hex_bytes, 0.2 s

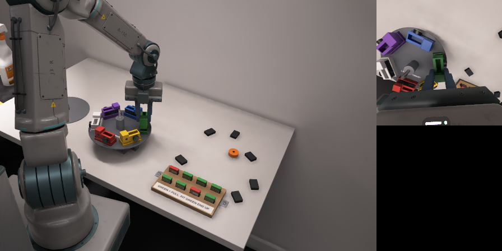R -92 641 864, 0 100 -5, 100 1 5, 23. Camera 759, 5 61 79, 100 -8 0

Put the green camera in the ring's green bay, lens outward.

7F78058207D97F4800DF1
